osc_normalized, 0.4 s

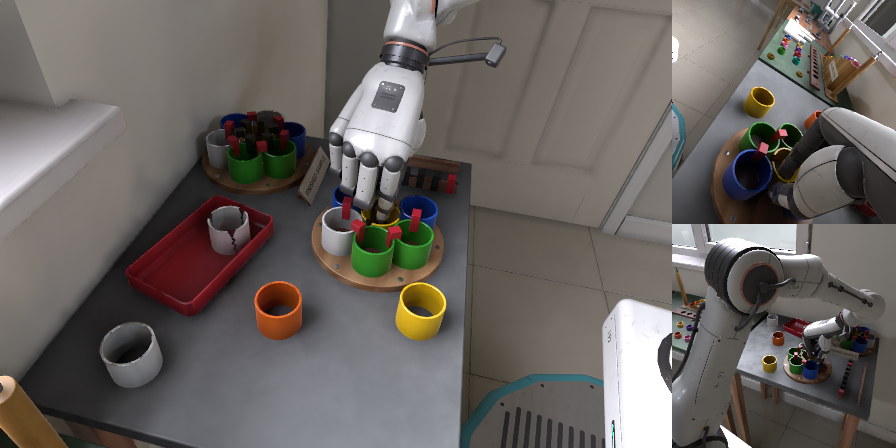R 545 -53 48, -1 0 -100, 3 100 0, 0, tips 21 55 177, 24 75 179, 9 62 106, -14 57 94, -30 56 84. Base. Camera 432 476 493, 25 -70 -67, -93 -37 5

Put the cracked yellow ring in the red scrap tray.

[0.001, -0.001, 0.063, 0.000, 0.000, 0.000, 1.00, 0.012, 0.112, -0.037, 0.011, -0.090, -0.040, 0.000, -0.001, -0.041, 0.001, 0.003, -0.037, 0.006, 0.008, -0.028, 0.000, 0.000, 0.000]
